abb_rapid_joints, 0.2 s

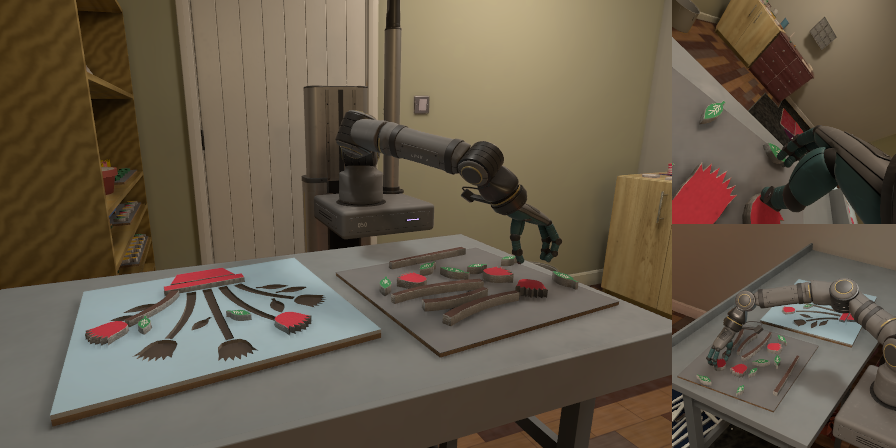R joints 31 76 70 65 -34 51 -67, 606 135 65, 11 4 -99, 18 98 6, 38, tips 12 14 104, 18 64 106, 3 65 105. Torso joints 523. Base. Camera 1215 -472 329, -92 31 -24, 33 95 -2
MoveAbsJ [30.8,75.9,69.8,65.2,-33.8,51.5,-67.3], vmax, fine, tool0;
g_MoveTo 37.5;
Set_thumb [12.5,14.4,104.4];
Set_index [17.7,64.4,105.6];
Set_middle [3.2,64.7,105.3];
Set_torso [523.0];
Set_base [0.0,0.0,0.0];

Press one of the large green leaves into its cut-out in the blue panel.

MoveAbsJ [17.4,82.7,70.6,47.7,-33.3,57.2,-75.2], vmax, fine, tool0;
g_MoveTo 37.6;
Set_thumb [12.6,14.4,104.4];
Set_index [17.6,64.4,105.6];
Set_middle [3.2,64.8,105.3];
